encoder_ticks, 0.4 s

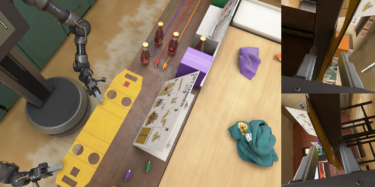R joints 32 43 -92 50 56 39 -6, 572 -348 0, 72 69 0, 0 0 -100, 38. L joints 34 20 -101 72 56 -6 -39, 573 53 0, 86 -51 0, 0 -1 100, 38. Torso joints 777. Base. Camera 966 -214 1125, -18 34 -92, 89 45 -1
2408,2534,999,2611,2683,2487,1978,38,2434,2279,903,2864,2681,1980,1607,38,777,0,0,2048

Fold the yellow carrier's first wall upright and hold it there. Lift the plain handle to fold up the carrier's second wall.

2413,2529,997,2611,2677,2482,1974,38,2437,2274,907,2856,2673,1979,1611,38,777,0,0,2048
